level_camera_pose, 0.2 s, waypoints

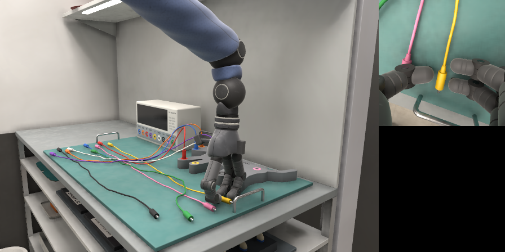R 80 324 708, -6 99 -9, 58 11 81, 20, tips 0 -23 159, 15 21 160, -15 20 160. Base. Camera 1230, 0 19 98, 100 0 0
R520581427494599491558511581020t500500500i500500500m500500500 B500500500

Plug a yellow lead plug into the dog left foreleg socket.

R520581427494599490558511581011t500506499i500495500m500495500
